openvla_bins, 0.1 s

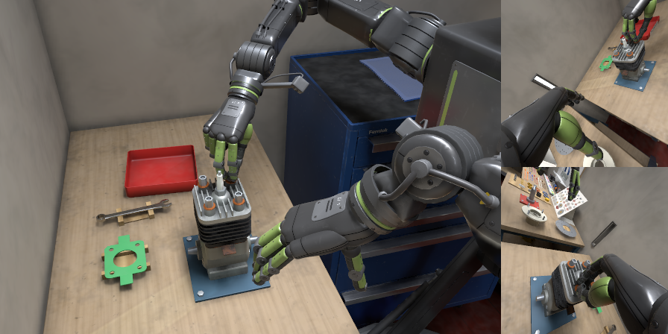R -36 9 861, -9 91 40, -40 34 -85, 4, tips 16 36 124, 24 54 125, 6 57 125, -10 42 57, -22 42 51. L 77 131 561, 1 82 57, 96 16 -23, 96, tips 15 12 123, 21 -106 124, 4 -106 125, -13 -107 122, -28 -104 102. Base. Camera 706, 0 -82 -57

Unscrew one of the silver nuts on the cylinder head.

128 128 128 128 112 117 0 128 128 128 128 128 128 128 128 128 127 129 127 128 128 128 128 128 128 128 128 128 255 128 128 128 128 128 128 128 128 128 128 128 128 128 128 128 128 128 128
